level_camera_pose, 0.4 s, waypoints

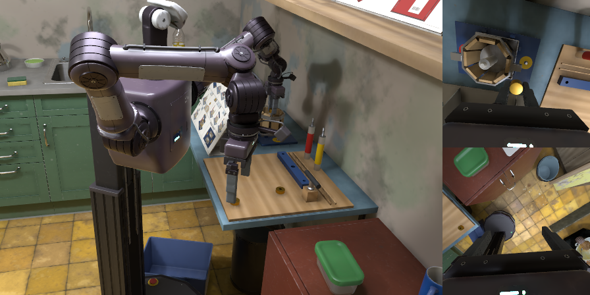R 63 498 797, 0 100 0, -30 0 -95, 110. L 262 689 1733, 0 100 0, 33 0 -94, 27. Base. Camera 842, 2 46 89, 100 -5 0
R516624449500600500470500405110 L565672683500600500533500406027 B500500500

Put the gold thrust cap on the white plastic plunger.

L567669702500600500534500406016
